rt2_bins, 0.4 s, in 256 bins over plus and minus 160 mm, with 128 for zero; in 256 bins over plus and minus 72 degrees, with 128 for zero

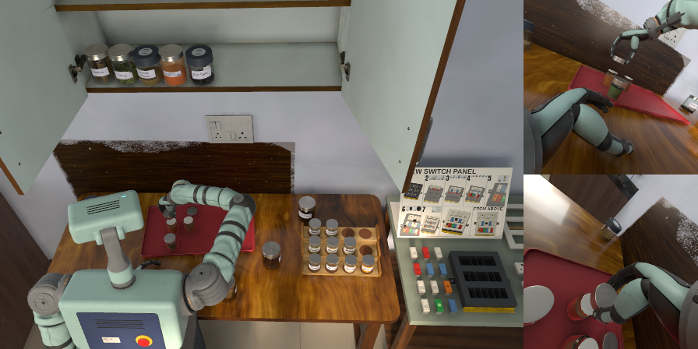R 566 16 838, 0 0 -100, 50 87 0, 39, tips 12 12 104, 18 64 105, 4 63 105. L 346 33 748, 24 -91 -34, -97 -26 0, 66, tips 13 0 104, 18 -78 106, 4 -78 106. Base. Camera -562 -459 2267, 68 5 -73, 3 -100 -4

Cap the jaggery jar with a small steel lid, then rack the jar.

0 129 129 103 128 128 142 176 128 128 128 128 128 128 128 128 128 128 128 128 128 128 128 47 128 128 128 128 128 128 128 128 128 128 128 128
